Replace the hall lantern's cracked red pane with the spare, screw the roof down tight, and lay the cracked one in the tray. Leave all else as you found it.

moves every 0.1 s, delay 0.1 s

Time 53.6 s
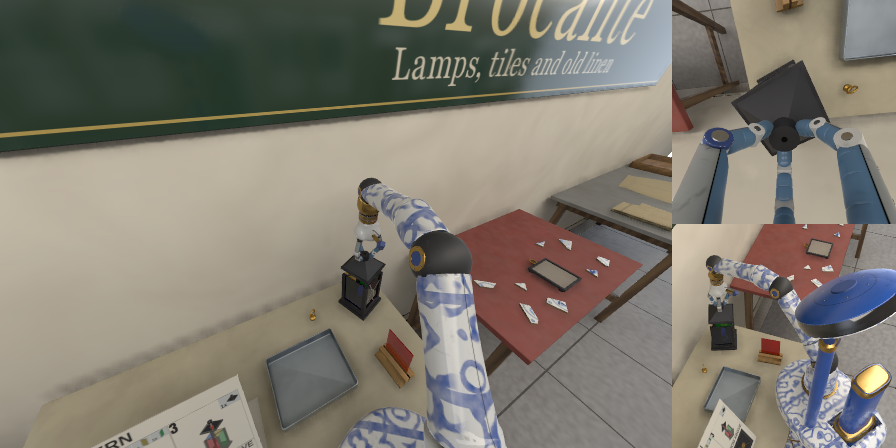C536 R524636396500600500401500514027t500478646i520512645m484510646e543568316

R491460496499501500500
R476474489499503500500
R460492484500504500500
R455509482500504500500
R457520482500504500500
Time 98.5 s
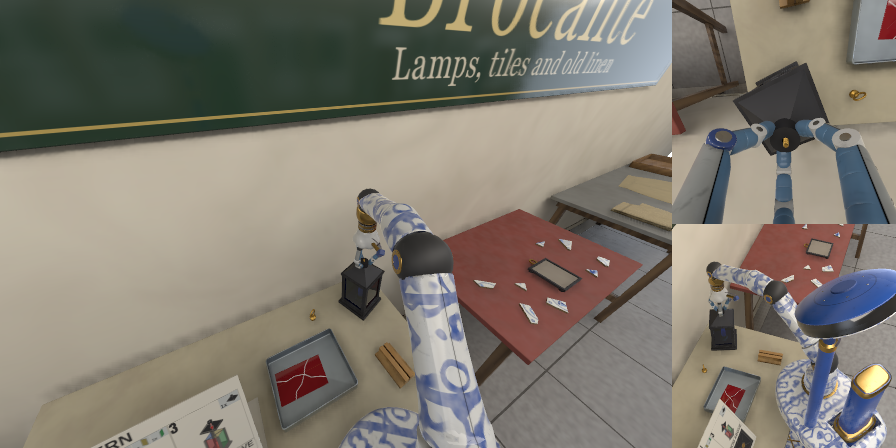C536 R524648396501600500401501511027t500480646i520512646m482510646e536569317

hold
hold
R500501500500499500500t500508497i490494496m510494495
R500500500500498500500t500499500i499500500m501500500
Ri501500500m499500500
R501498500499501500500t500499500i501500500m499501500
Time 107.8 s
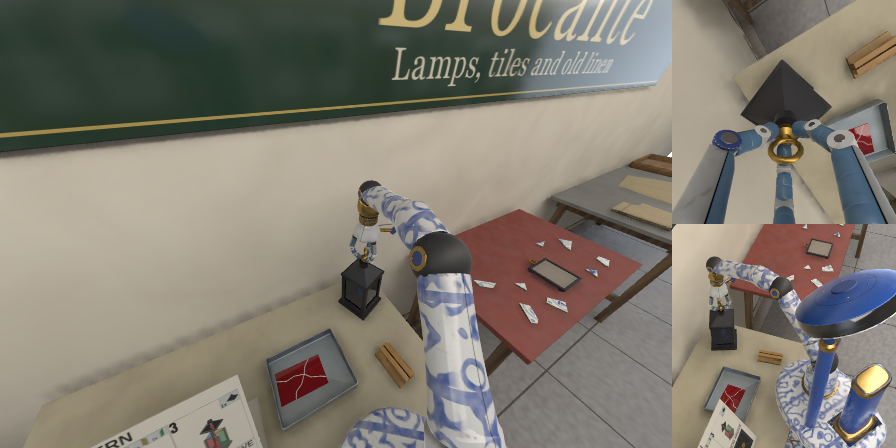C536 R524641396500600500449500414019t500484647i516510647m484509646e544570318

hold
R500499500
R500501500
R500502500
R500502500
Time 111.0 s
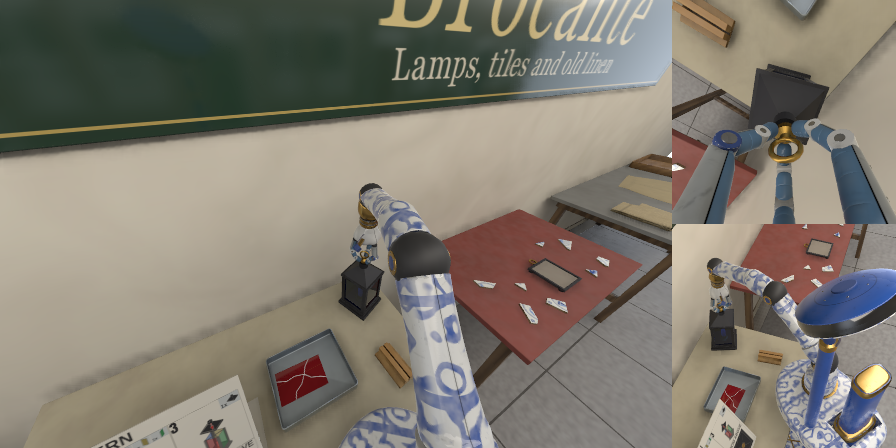C536 R524643395499600500444500583020t500484647i517509647m485509646e534568316

R500496500t501511495i483493492m508494495
Rt501511495
Rt501511495
Rt501511495
Rt501511495
Rt501508496i487494494m507497497
R501497501501498500500t500503499i496498498m502499499
Rt500499500i501500500m499500500
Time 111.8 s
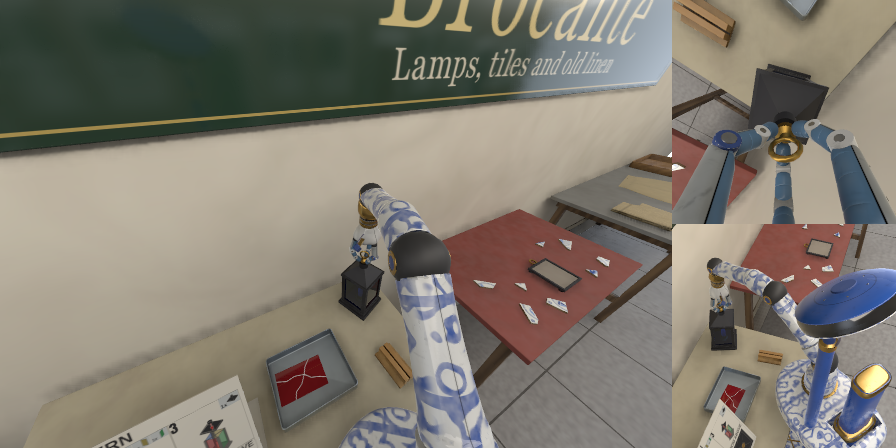C536 R524643395499600500444500583020t500483647i517509647m484508646e534567316

Rt500499500i501501500m499501500
R500498500500497500500t500498500i501501500m498501500
R500499500499479500500t500498499i501501499m497502500
R500500500500458500500t500493499i504502499m495503500
R500501500500449500500t500489499i508505499m490506500
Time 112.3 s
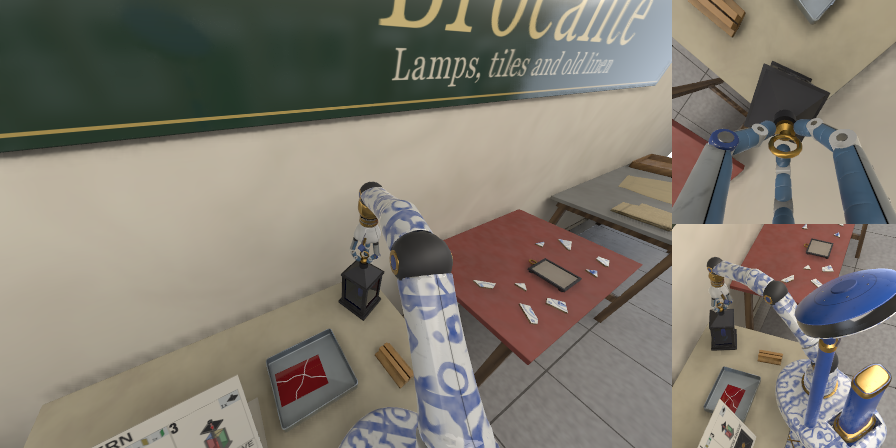C536 R524642396499600500420499560028t500479647i520511647m481510646e536567316

R500500499500448500500t500485500i512507500m486509501
R500500499500447500500t500484500i514508500m484510501
R500499500500451500500t500483500i515509500m484510501
R500500500500470500500t500483500i515509500m484510500
R500500500500490500500t500483500i516509500m483510500
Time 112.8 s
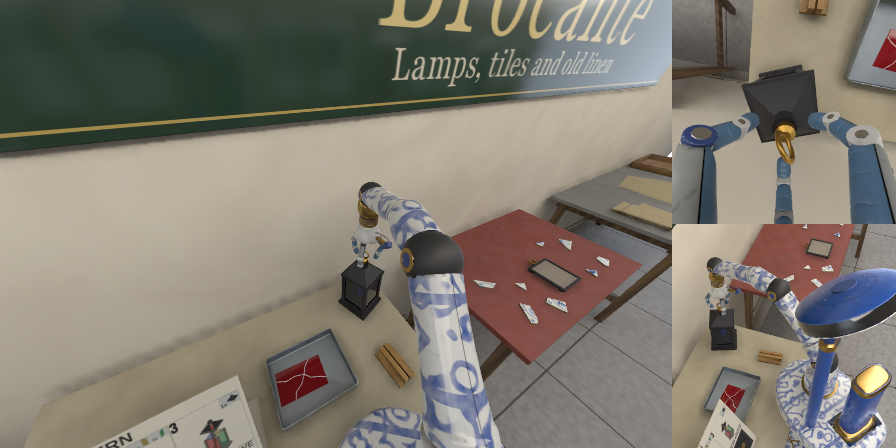C536 R524642396499600500402499478076t500454647i539522647m460523647e540568316

Rt500483500i516509500m484510500
R500499500500500500500i511506499m490506499
Rm496502499
hold
hold
R496497499
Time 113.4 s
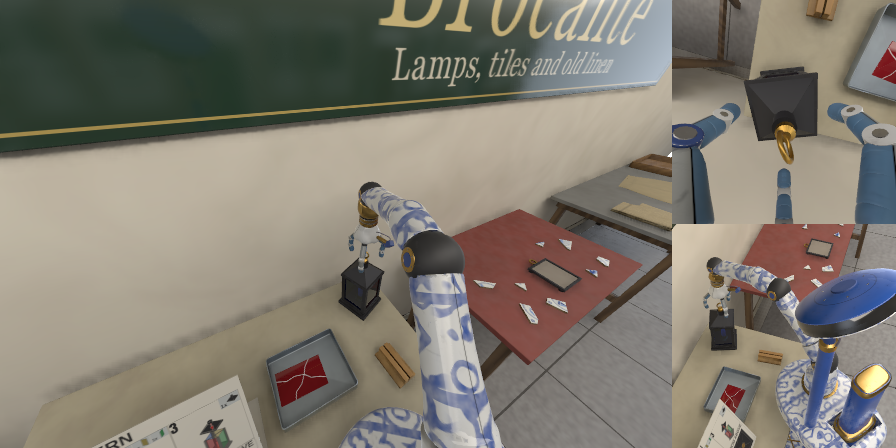C536 R524642396499600500403499477110t500437647i554531646m445531646e540568317

R492495498
R487493498
R484493495
R484496484
R483498475
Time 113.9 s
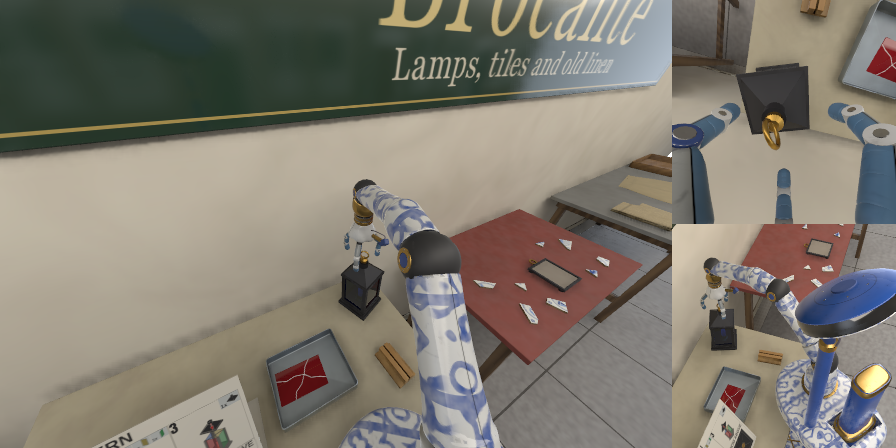C536 R518639393499600500403499477110t500437647i555531646m445531646e537565314

R478498482
R474499496
R476501506
R483500509
R491500513
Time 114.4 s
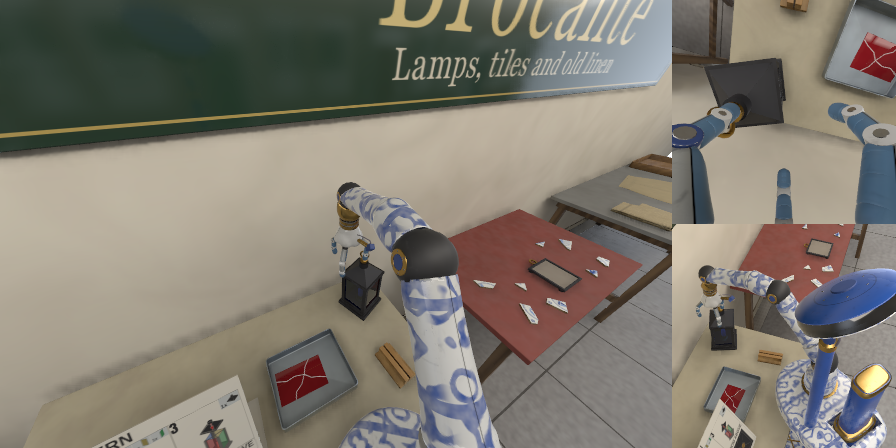C536 R506639389500600500403500477110t500437647i555531646m445531646e532565313

R497500515
R505500515
R512501512
R516500505t500497499
R517500498t500496499
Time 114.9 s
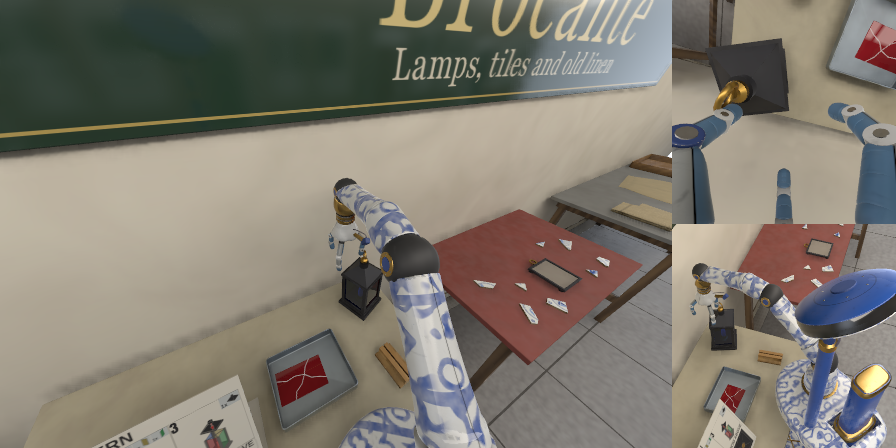C536 R507639395499600500403499477108t500440647i555531646m445531646e532571318

R514500491t500495499
R509499486
R501499484500501500500
R494499485t500498500
R488499491
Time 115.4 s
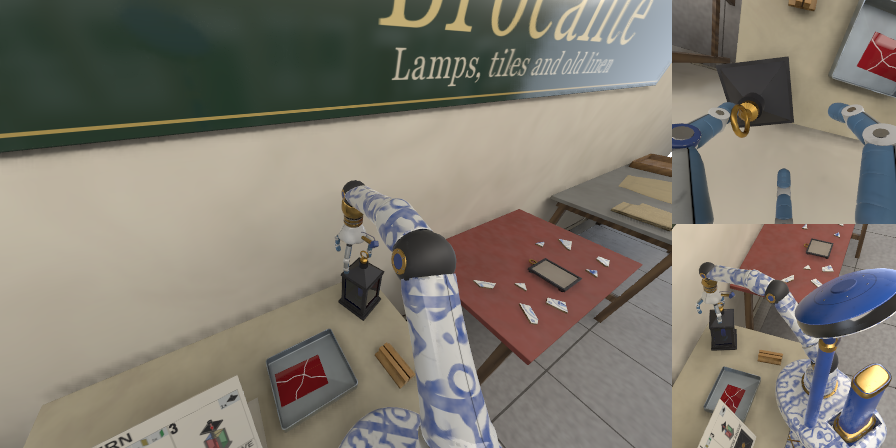C536 R511639390499600500403499477112t500434646i555531646m445531646e535564313

R484500497t500502500
R485500505t500505500
R488500511t500507501
R495500516t500508501
R503501518t500505501
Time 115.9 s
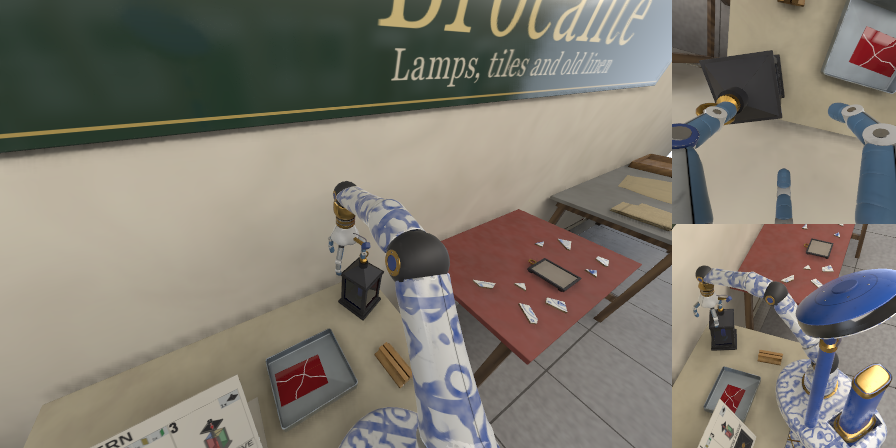C536 R505639392500600500402499479112t500435646i555531646m445531646e531568316

R510501514
R515501507
R517500498t500497500
R515500492t500495500
R509499487t500495500
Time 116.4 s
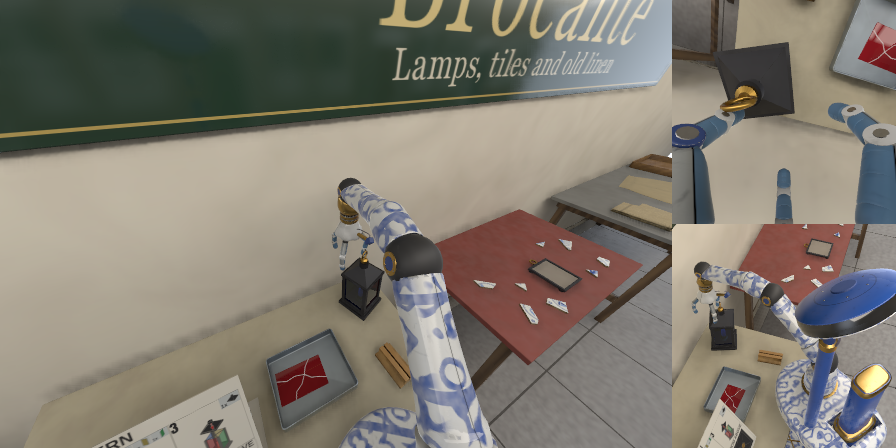C536 R510639395499600500403499477107t500442647i555531646m445531646e533570317

R502499484t500495500
R495499485t500496500
R489499490
R485500498500501500500t500501500
R484500504t500504500
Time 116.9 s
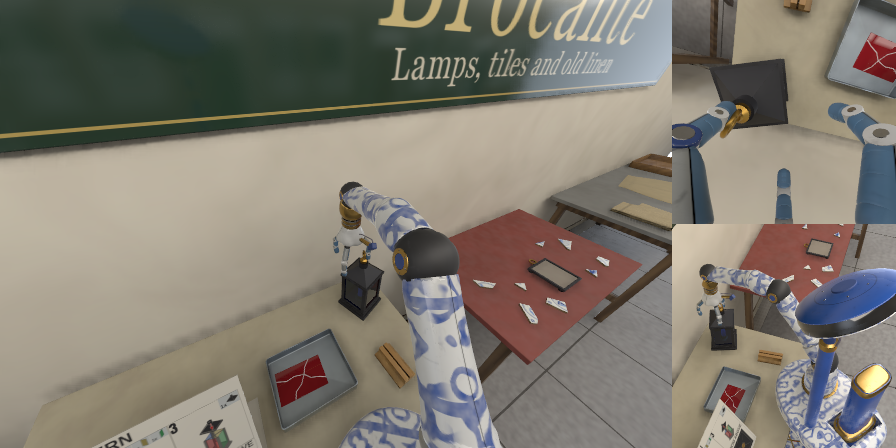C536 R509639389499600500403499477113t500432647i555531646m445531646e534564312

R488500511t500506500
R493500516t500508500
R503501517t500505500
R510501514500499500500
R515500507
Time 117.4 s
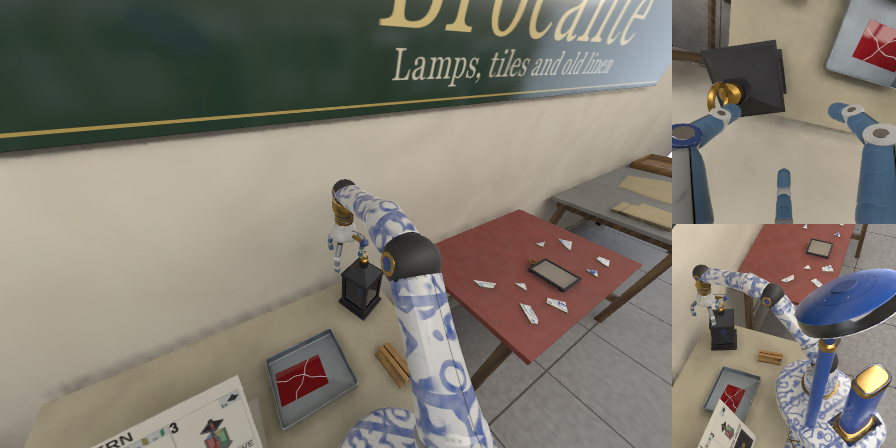C536 R506639395499600500402499478107t500441646i555531646m445531646e532571318

R517500500t500497500
R515500492t500495500
R511499486t500495500
R502499484t500495500
R495499485t500496500
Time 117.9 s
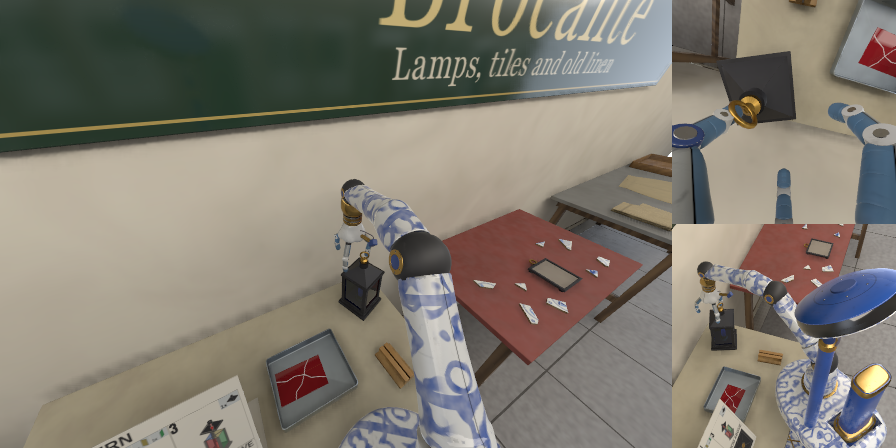C536 R512639393499600500403499478109t500439647i555531646m445531646e535567315

R488499490
R485500496t500501500
R485500504t500504500
R487500511t500506501
R494500516t500508501
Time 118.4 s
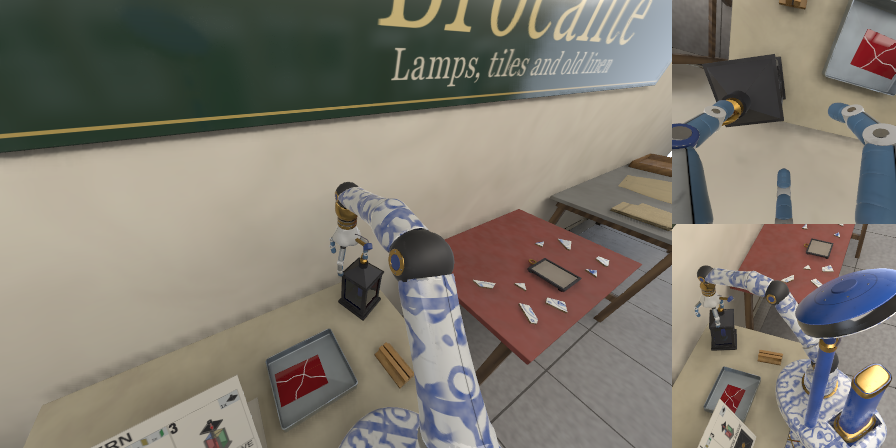C536 R506639390499600500402499479113t500433646i555531646m445531646e532567315

R502500518t500505501
R509500514
R515501508t500501500
R517500499t500498499
R516500493t500496499
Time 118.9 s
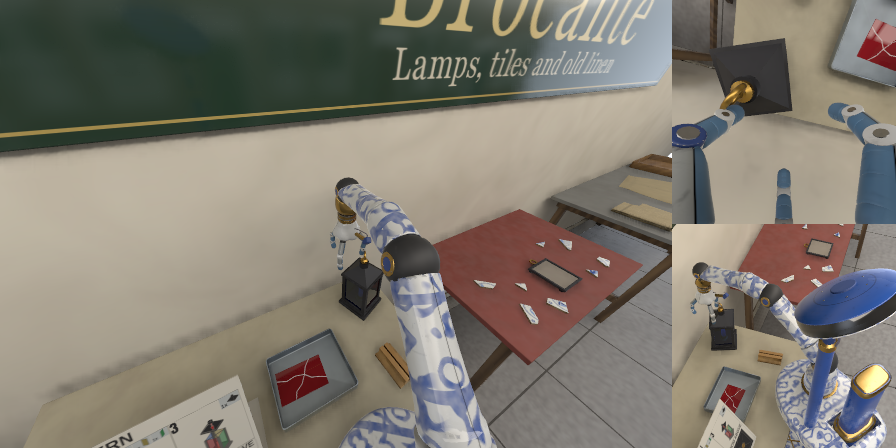C536 R508639396499600500402499478107t500442647i555531646m445531646e533571318

R511500490500501500500t500494499
R507499490t500494500
R511499496t500495500
R515500502
R511500504t500499500
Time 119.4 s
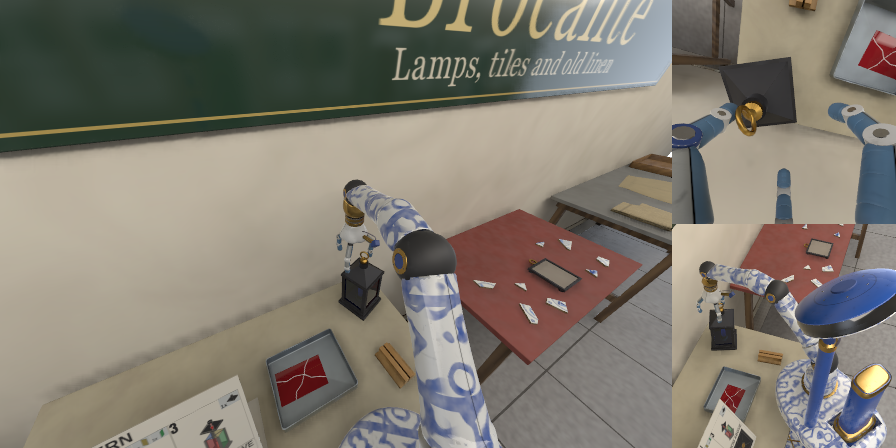C536 R515639393499600500402499479111t500436647i555531646m445531646e537567315

Rt500501500
Rt500502500
hold
R501500500t500503500i497499500m503498500
R503500500t500508500i492496500m508496500
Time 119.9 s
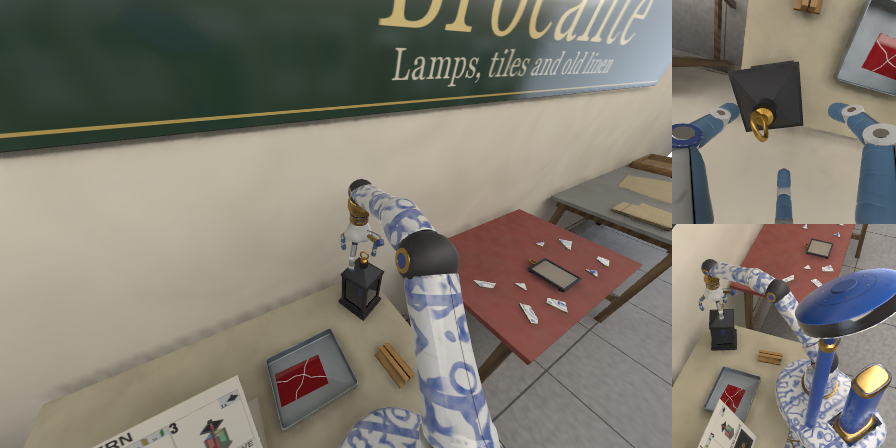C536 R516639394499600500402499479110t500437646i555531646m446531646e537567316

R505501501t500511500i489494500m511494500
R507503502t500510500i489494500m511494500
R508504502t500506500i489494500m511494500
R509504502t500504500i489494500m511494500
R509505502t500505500i490494500m510494500
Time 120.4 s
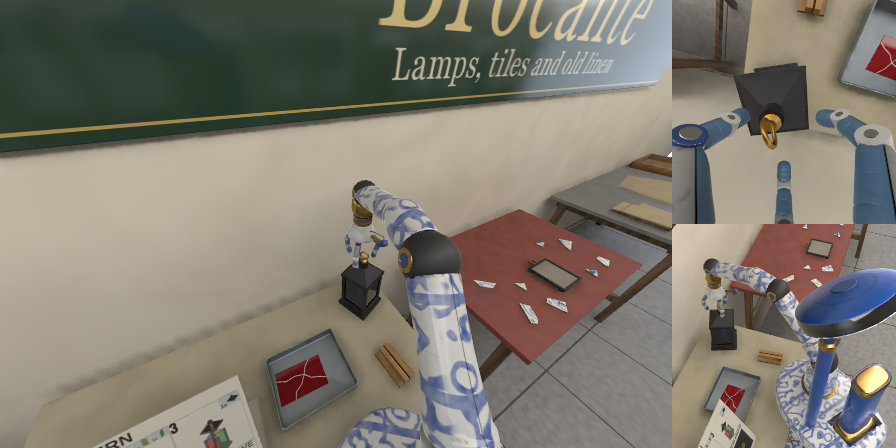C536 R520640394499600500402499479080t500449647i540523646m460523646e538567316

R508505502t500508500i490494500m510494500
R507504501t500512500i490494500m509494500
R505503501t500512500i496497500m504497500
R503503501t500512500i496498500m504498500
R502502501t500502499i496498499m504498499
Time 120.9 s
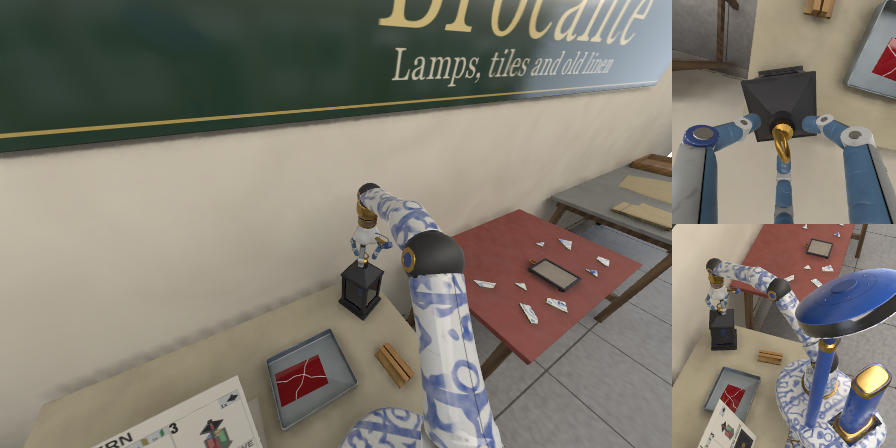C536 R524643396499600500402499479050t500465647i528516646m472516646e540568317

R501502500t500504499i490495498m510495498
Rt500501500i501500500m499500500
R500501500t500505499i498499499m502499499
Rt500500501i504502501m496502501
Rt500500501i500500501m501500500
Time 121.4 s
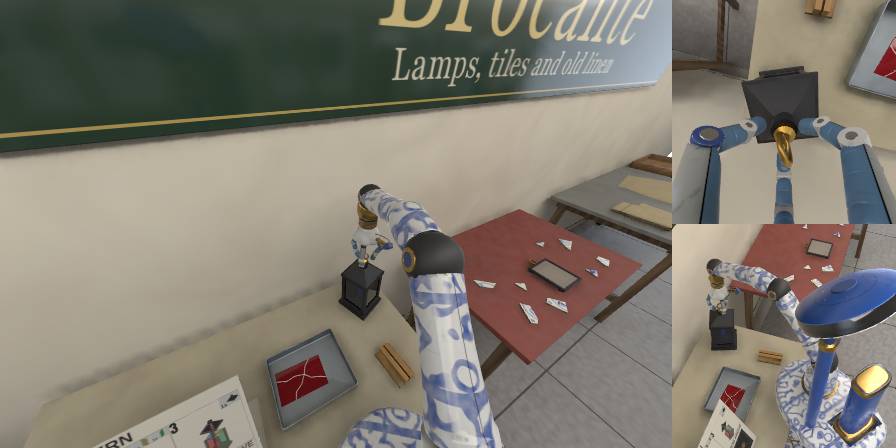C536 R524644396499600500402499479042t500469646i524514646m476514646e540569317

Rt500503500i495497499m505497499
Rt500501500i501501501m498501501
Rt500501500
Ri504502501m496502501
Rt500502500i498498500m502499500
Rt500508500i492495500m508495500
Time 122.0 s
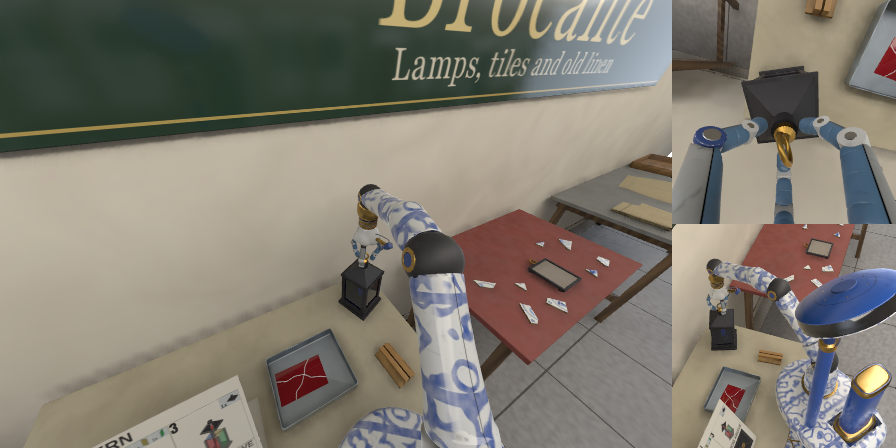C536 R524644396499600500402499479043t500470647i525515647m474515647e540569317

Rt500512500i489494500m510494500
Rt500507500i499499500m504498500
Rt500509497i488493495m511494495
Rt500516492i477487486m522488487
R500500500500503500500t500513493i480489489m517490490
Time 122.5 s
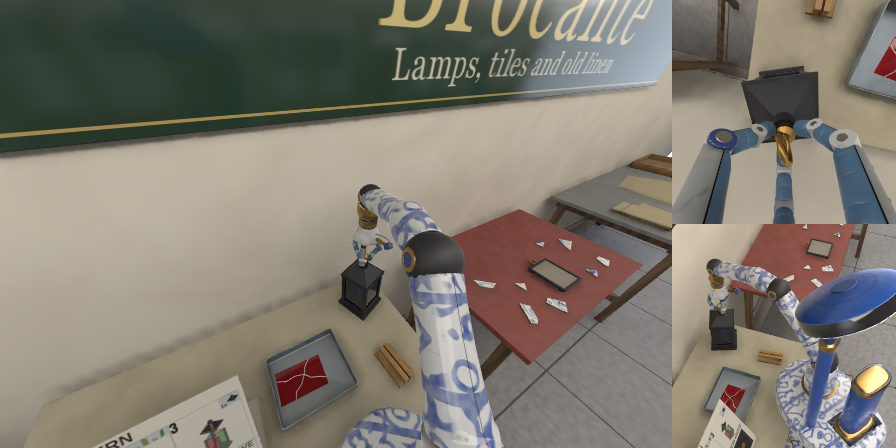C536 R524644396499600500402499479021t500482646i517509646m485509645e540569317

R500499500500521500500t500515492i478488487m519489488
R500499500500541500500t500516492i477488486m520488487
R501499500500549500500t500517491i475488484m522487486
R501499500500550500500t500519489i472486481m525485483
R500499500500551500500t500522487i469485478m527484480
